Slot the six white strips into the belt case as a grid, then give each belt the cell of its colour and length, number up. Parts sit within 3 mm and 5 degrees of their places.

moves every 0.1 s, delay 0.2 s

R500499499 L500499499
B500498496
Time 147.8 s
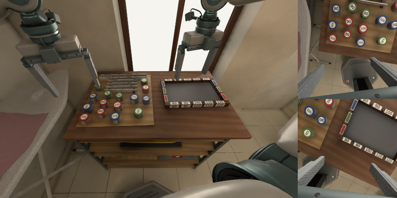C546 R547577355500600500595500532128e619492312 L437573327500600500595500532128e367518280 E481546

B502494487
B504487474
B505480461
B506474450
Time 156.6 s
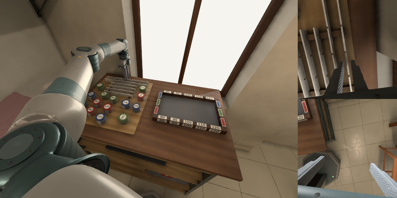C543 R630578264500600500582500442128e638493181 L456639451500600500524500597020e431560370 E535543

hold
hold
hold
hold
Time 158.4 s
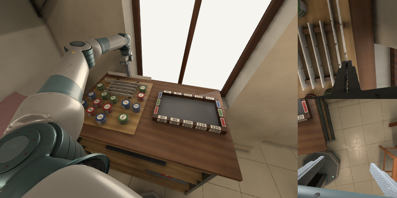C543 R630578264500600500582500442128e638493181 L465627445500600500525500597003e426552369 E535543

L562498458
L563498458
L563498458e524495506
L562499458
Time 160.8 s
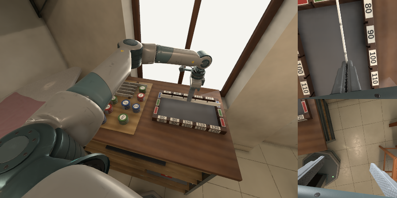C543 R630579264500600500582500442128e638493181 L565631380500600500525500597003e481551369 E535543

hold
hold
L497499501
L497499501500499500500
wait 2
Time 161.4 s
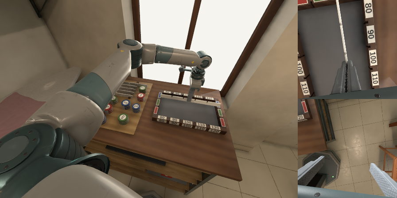C543 R630579264500600500582500442128e638493181 L564631381500600500525500597003e480551369 E535543

L499500499500500500500
hold
hold
L499500499
L499502498
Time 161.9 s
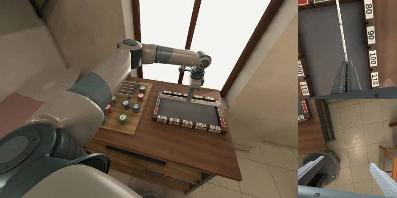C543 R630579264500600500582500442128e638493181 L564631381500600500524500597003e480551369 E535543

L499505498
L499508498
L499509499
L499508499
L498509500
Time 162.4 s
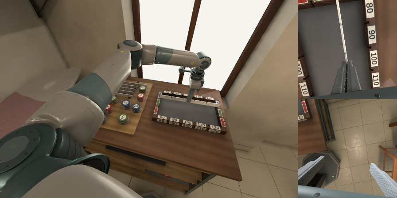C543 R630579264500600500582500442128e638493181 L564633380500600500524500597003e480553369 E535543

L498510500
L498513500
L499515499
L499515499
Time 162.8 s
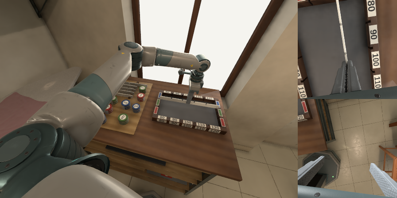C543 R630579264500600500582500442128e638493181 L564636380500600500524500597003e481555369 E535543

L499513499
L499508500
hold
hold
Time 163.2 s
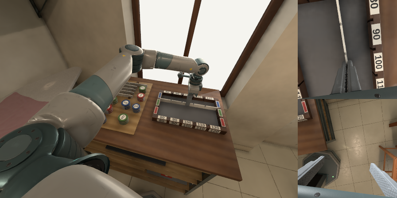C543 R630579264500600500582500442128e638493181 L564641380500600500524500597003e481557369 E535543

hold
hold
L499502500500500500517
hold
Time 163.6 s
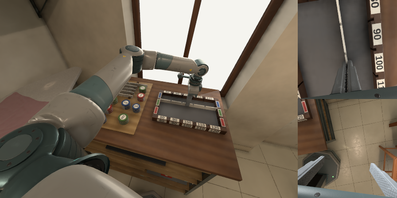C543 R630579264500600500582500442128e638493182 L564641380500600500524500597003e481557369 E535543

hold
L499498499
L499488499
Re500500503 L499473499e500483500
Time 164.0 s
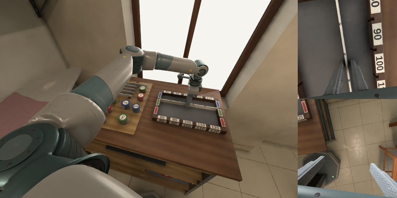C543 R630579264500600500582500442128e638493181 L564642380500600500524500597020e481558369 E535543

L492462504
L479461511
L462469520
L448482528
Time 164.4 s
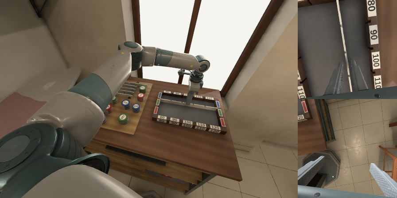C543 R630579264500600500582500442128e637493181 L562633381500600500524500597020e479551370 E535543

L439491534
L434497536
L433499537
L433499537
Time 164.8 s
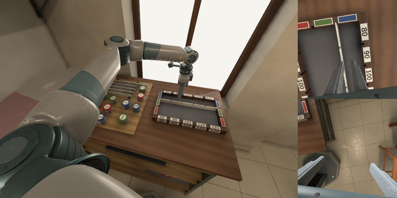C543 R630578264500600500582500442128e638493181 L546628391500600500524500597020e463549372 E535543

L433499536
L433499536e452501497
L433500536e456501496
L433499537e460499495
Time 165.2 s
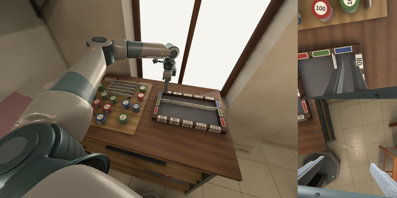C543 R630578264500600500582500442128e638493181 L525628403500600500524500597020e445550372 E535543

L434499537
L434499537
L433499537
L433499537
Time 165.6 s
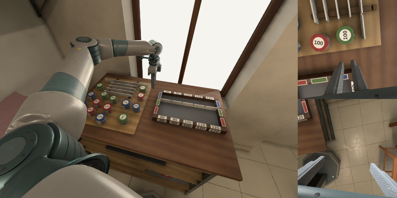C543 R630578264500600500582500442128e638493181 L504628415500600500524500597020e432550370 E535543

L433499536
L433499536
L434499536
L434499537e488502496
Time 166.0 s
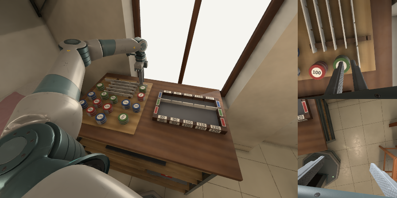C543 R630578264500600500582500442128e638493181 L483628427500600499524501597020e422551368 E535543

L438501534e493501497
L447506529
L462508520
L478505511
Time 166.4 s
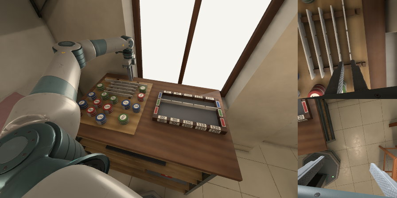C543 R630578264500600500582500442128e638493181 L463629438501600499524501597020e419552367 E535543

hold
hold
L499499499
hold
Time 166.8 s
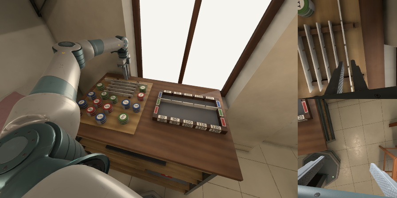C543 R630578264500600500582500442128e638493181 L458630441500600500524500597020e418553366 E535543

L499500499
L492504501
L485510503
L484518503
L490524502
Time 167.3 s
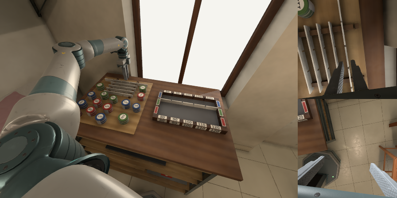C543 R630578264500600500582500442128e638493181 L456632442500600500524500597020e418553366 E535543

L496525500
L499521499
L500513499
hold
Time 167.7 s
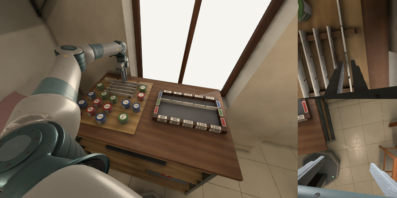C543 R630578264500600500582500442128e638493181 L454639443500600500524500597020e418557366 E535543

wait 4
L500499498
L501498497
hold
L501498498
